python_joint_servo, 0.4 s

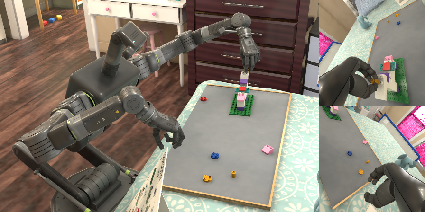R joints 141 62 -88 106 105 -73 4, 558 -231 193, 2 -1 -100, 74 68 1, 28, tips 15 25 124, 24 68 126, 6 68 125, -10 40 66, -21 39 60. L joints 134 78 -83 76 116 -86 -42, 553 482 173, 5 -3 -100, -70 71 -6, 6, tips 15 -35 124, 24 -56 125, 5 -56 124, -10 -43 56, -22 -42 51. Torso joints 48. Base. Camera 1181 -1218 1000, -48 73 -49, 85 52 -5
right.servo_j([2.455, 1.089, -1.540, 1.845, 1.841, -1.271, 0.069])
right.gripper.move(0.028)
right.move_thumb(0.015, 0.025, 0.124)
right.move_index(0.024, 0.068, 0.126)
right.move_middle(0.006, 0.068, 0.125)
right.move_ring(-0.010, 0.040, 0.066)
right.move_little(-0.021, 0.039, 0.060)
left.servo_j([2.336, 1.365, -1.453, 1.324, 2.019, -1.506, -0.739])
left.gripper.move(0.006)
left.move_thumb(0.015, -0.035, 0.124)
left.move_index(0.024, -0.056, 0.125)
left.move_middle(0.005, -0.056, 0.124)
left.move_ring(-0.010, -0.043, 0.056)
left.move_little(-0.022, -0.042, 0.051)
torso.move(0.048)
base.move(0.000, 0.000, 0.000)

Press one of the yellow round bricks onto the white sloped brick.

right.servo_j([2.456, 1.087, -1.540, 1.842, 1.841, -1.272, 0.069])
right.move_ring(-0.010, 0.040, 0.065)
left.servo_j([2.322, 1.370, -1.456, 1.327, 2.021, -1.493, -0.749])
left.gripper.move(0.000)
left.move_thumb(0.018, -0.053, 0.118)
left.move_index(0.021, -0.046, 0.121)
left.move_middle(0.005, -0.049, 0.121)
left.move_ring(-0.010, -0.042, 0.056)
left.move_little(-0.021, -0.042, 0.051)
